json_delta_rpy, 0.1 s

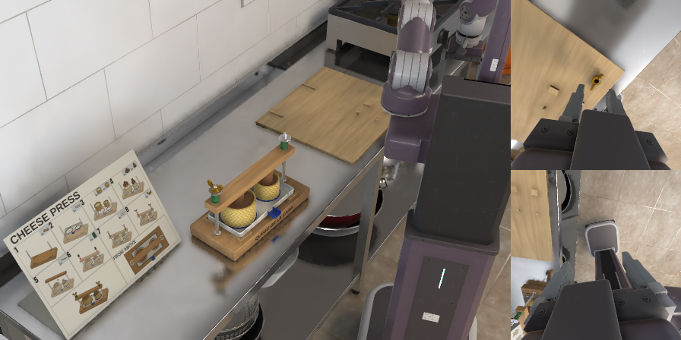R 285 45 299, 0 0 -100, 0 -100 0, 94. L 551 220 80, 0 1 -100, 6 -100 -1, 42. Base. Camera -1522 171 1361, 74 21 -64, 27 -96 0

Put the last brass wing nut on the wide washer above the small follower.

{"right": {"position": {"x": -1.0, "y": 0.8, "z": 0.2}, "rotation": {"roll": 0.0, "pitch": -0.1, "yaw": 0.0}}, "left": {"position": {"x": -0.9, "y": 0.6, "z": 0.3}, "rotation": {"roll": 0.0, "pitch": -0.1, "yaw": 0.0}}, "base": {"forward": -0.5, "left": 0.2, "turn_left": 0.0}}
